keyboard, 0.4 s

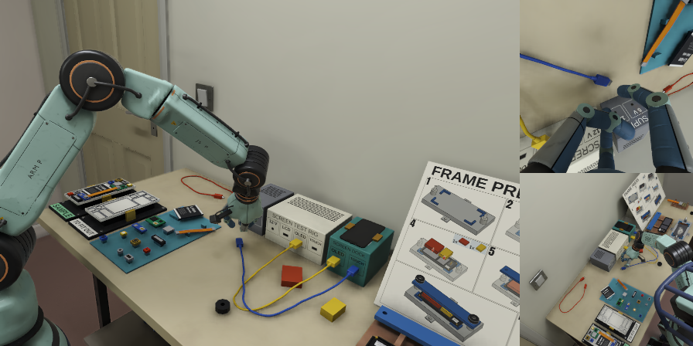R -20 499 843, -7 89 46, -15 -47 87, 38, tips 0 28 102, 24 13 147, -23 13 146. Base. Camera 565, 2 37 93, 100 -6 0

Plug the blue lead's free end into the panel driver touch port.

> a1 f44 x1
